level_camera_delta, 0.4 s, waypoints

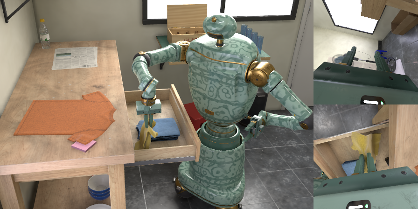R -27 841 1296, 1 100 0, -99 1 -17, 9. L 478 965 1408, -65 0 -76, 1 100 -1, 55. Base. Camera 1737, 1 49 87, 100 -1 0

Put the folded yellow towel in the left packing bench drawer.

R607607540500500500497 L500500500 B500500500
